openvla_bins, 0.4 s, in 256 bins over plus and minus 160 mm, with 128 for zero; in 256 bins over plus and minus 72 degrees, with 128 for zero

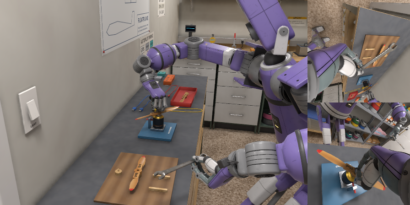R 19 38 1266, -1 93 36, 60 29 -74, 2, tips 17 34 106, 19 58 108, 6 44 64, -10 42 56. L 119 167 800, -53 -30 79, 1 -94 -35, 0, tips 16 -40 124, 24 -54 125, 6 -53 124, -10 -38 58. Base. Camera 583, 1 -94 -35

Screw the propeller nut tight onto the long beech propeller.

126 127 130 128 206 157 1 128 128 128 128 128 128 128 128 128 128 128 128 128 128 128 128 128 128 0 128 128 128 128 128 128 128 128 128 128 128 128 128 128 128
